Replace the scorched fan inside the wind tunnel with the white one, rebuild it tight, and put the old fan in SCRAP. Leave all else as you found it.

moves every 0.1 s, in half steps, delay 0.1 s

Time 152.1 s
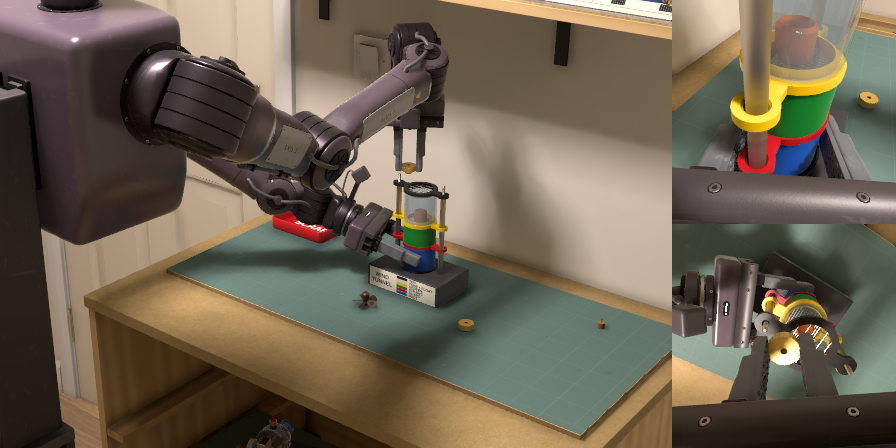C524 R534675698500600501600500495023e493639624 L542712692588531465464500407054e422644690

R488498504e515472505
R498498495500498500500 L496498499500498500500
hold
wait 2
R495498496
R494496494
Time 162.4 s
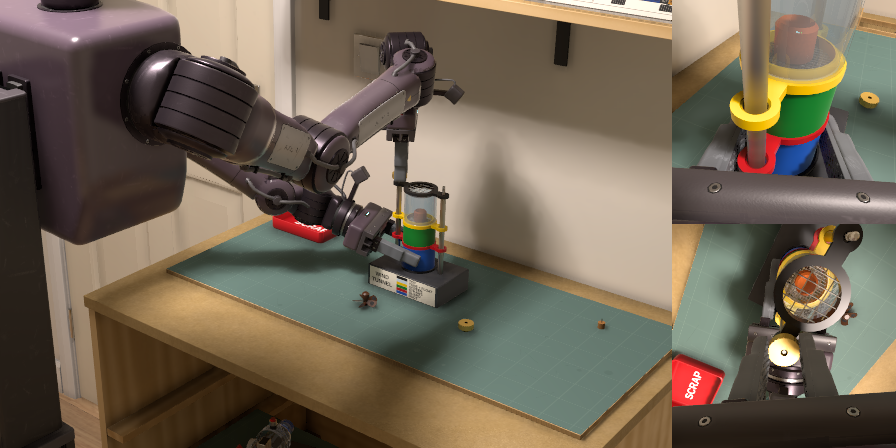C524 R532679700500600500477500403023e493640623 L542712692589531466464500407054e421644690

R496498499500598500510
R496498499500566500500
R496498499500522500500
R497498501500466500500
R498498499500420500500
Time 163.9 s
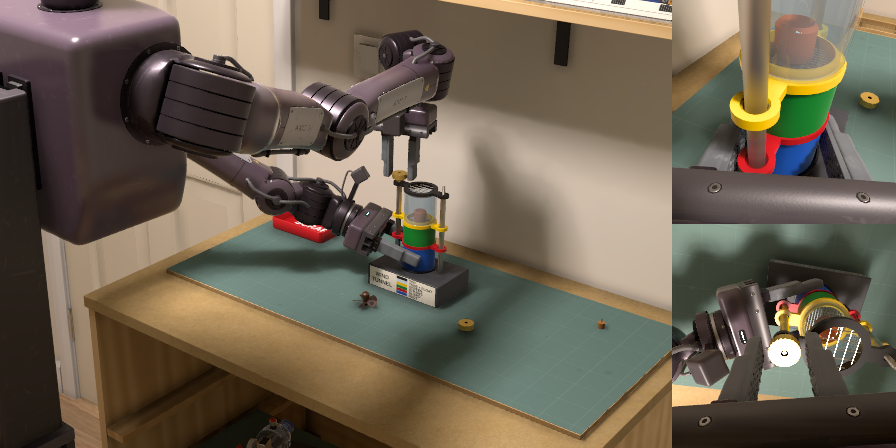C524 R531679701500600500594500465033e499629625 L542712692589531466464500407054e421644690

R496496492500436500500
R496496494500470500500
hold
hold
hold
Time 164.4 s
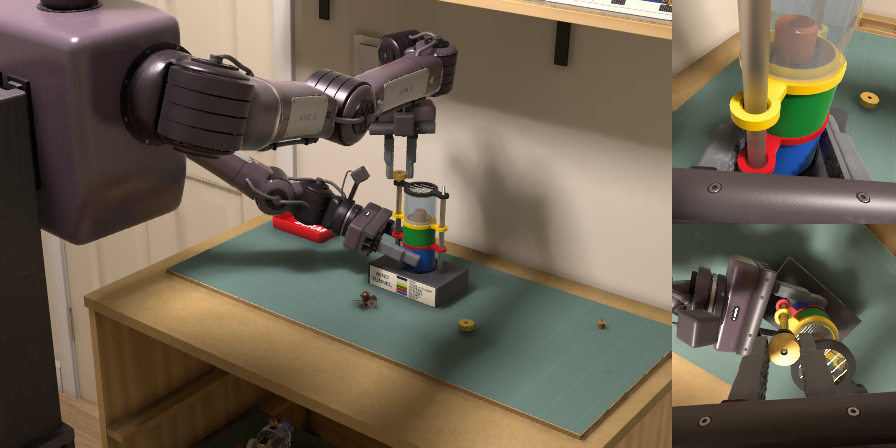C524 R531679700500600500600500506023e502624626 L542712692589531466464500407054e421644690

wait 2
R499498496500544500500
R499498496500586500500
R499498496500602500500e484536497
R499498496500608500500
R498498495501610498500
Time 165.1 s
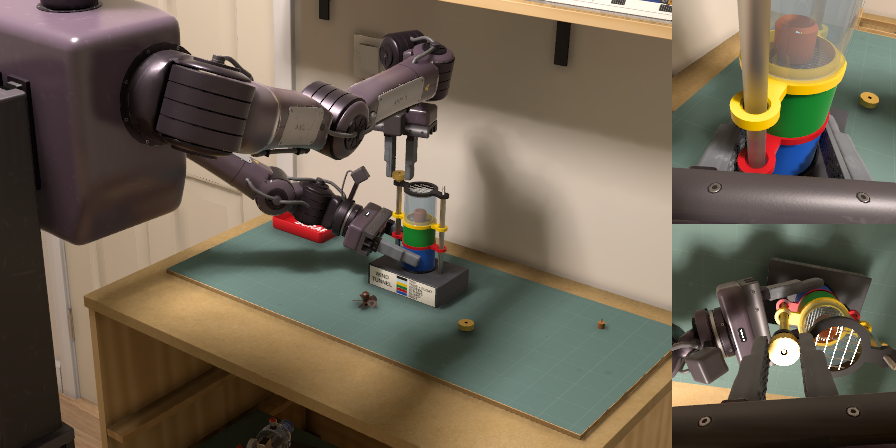C524 R531679700499600499585500448023e499628625 L542712692589531466464500407054e421644690

R498498495501608498500
R498498495501608498500
R497498497500608500500
R497498497500606500500
R497498497500606500500
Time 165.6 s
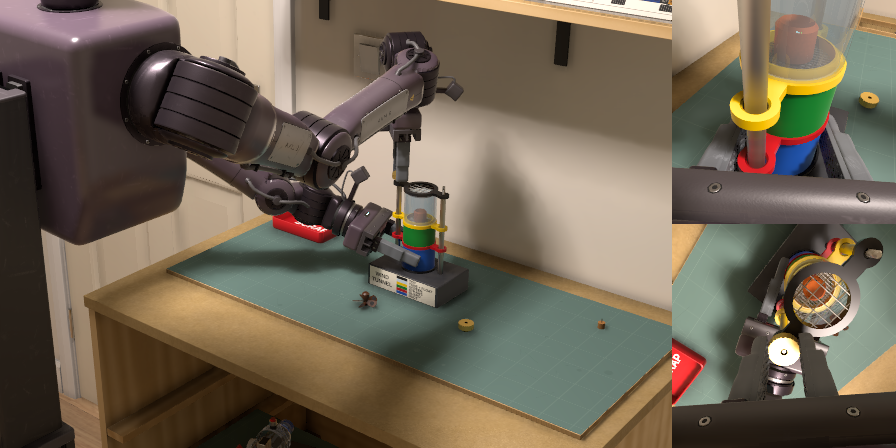C524 R532679700500600500488500401023e493640623 L542712692589531466464500407054e421644690

R496498499500606500500
R496498499500598500510
R498498499500564500500
hold
R498498499500468500500
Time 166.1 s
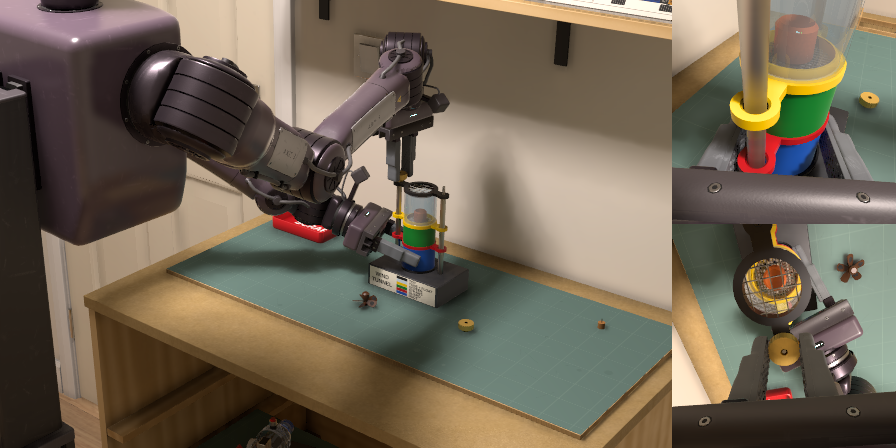C524 R532679700500600500427500432025e491644622 L542712692589531466464500407054e421644690

R499498497500422500500
R497498497500400500500
R497498497500394500500
R499498497500394500500
R498500495500394500500
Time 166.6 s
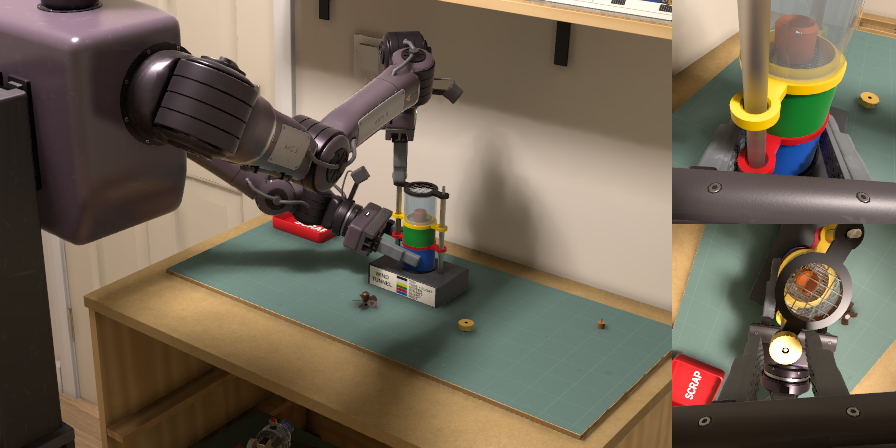C524 R531679700500600500498500400033e493640623 L542712692589531466464500407054e421644690

R498498495500394500500
R499496497499394502500
R499498496499396502500
R498498493502396501500e525462500
R496498494502396501500
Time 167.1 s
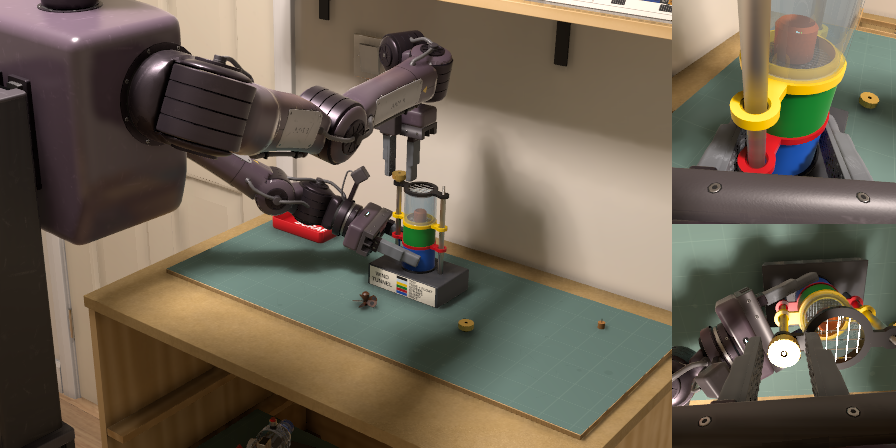C524 R532680701500600500584500446033e498630625 L542712692589531466464500407054e421644690

R496496494500402500482
R498496493500434500500
R498498495500478500500
R498498495500534500500
R500498494500580500500e491528497
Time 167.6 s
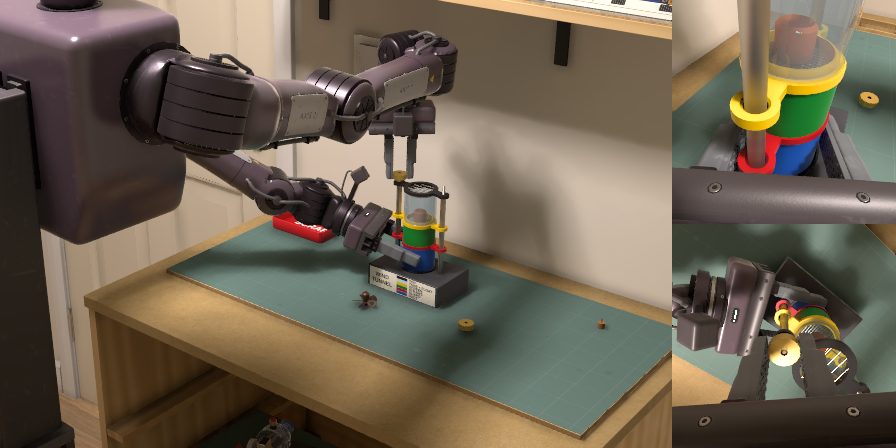C524 R531679701500600500600500493024e502624625 L542712692589531466464500407054e421644690

R500498494500600500500
R498498495500608500500
R498498495500610500500
R498498495500608500500
R498498495500606500500
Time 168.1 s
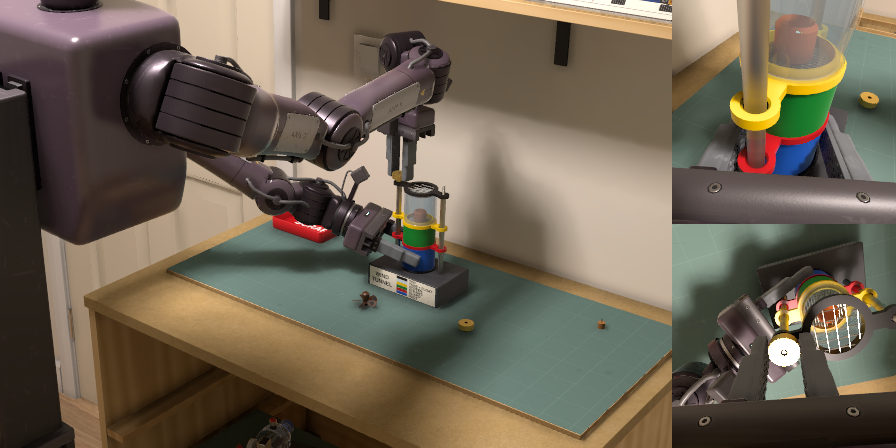C524 R532679700500600500556500417024e497632625 L542712692589531466464500407054e421644690

R497498497500606500500
R497498497500606500500
R497498497498606499500
R496498499498606499500
R496498499500598500510
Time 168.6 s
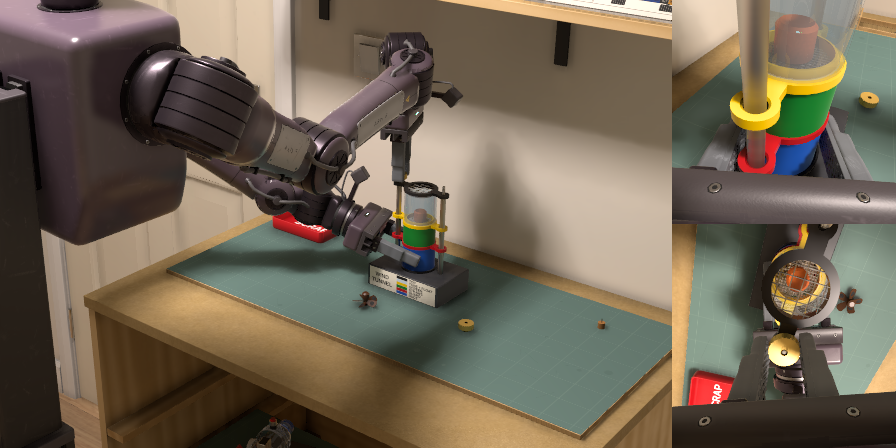C524 R532679700500600500458500409024e492641623 L542712692589531466464500407054e421644690

R496498499500566500509
R498498499500530500500
R498498499500508500500
hold
hold
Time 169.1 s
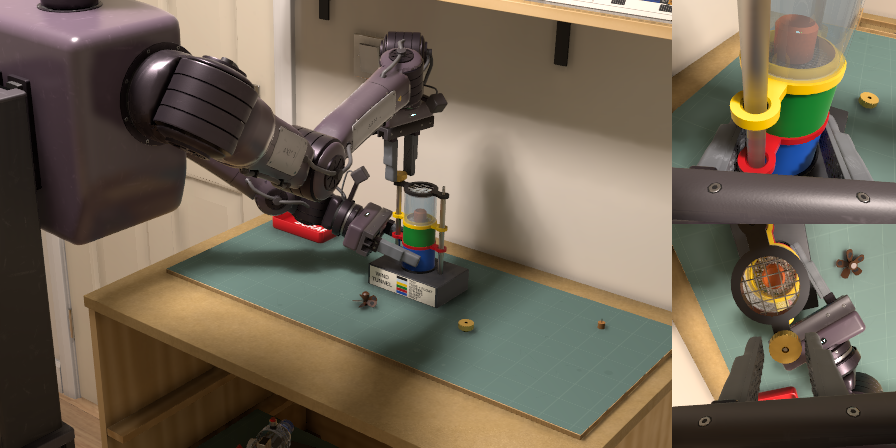C524 R531679700500600500425500434033e491643622 L542712692589531466464500407054e421644690

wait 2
R497498497500458500500
R497498497500414500500
R497498497500398500500
R497498497500396500500
R497498497500396500500
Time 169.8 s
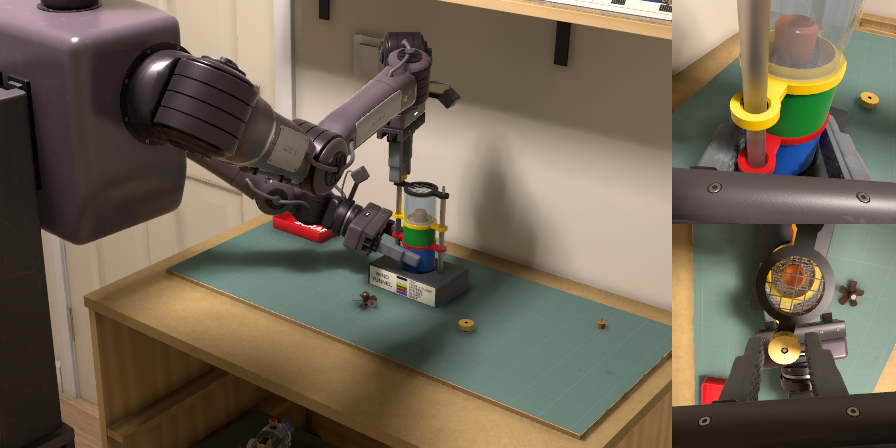C524 R531679700500600500468500405033e492641623 L542712692589531466464500407054e421644690

R499498497502394501500e521470505
R499498496502394501500
R499498496500394500500
R497498497500396500500
R498498495500396500500
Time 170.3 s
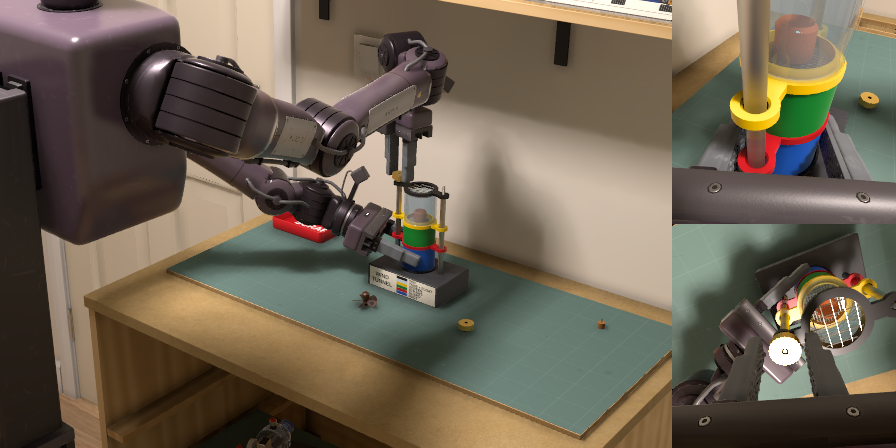C524 R531679701500600500564500424033e497633625 L542712692589531466464500407054e421644690

R498498495500394500500
R498496493499402502482e519464500
R496496492499436502500
R496498494
R498498495500532500500
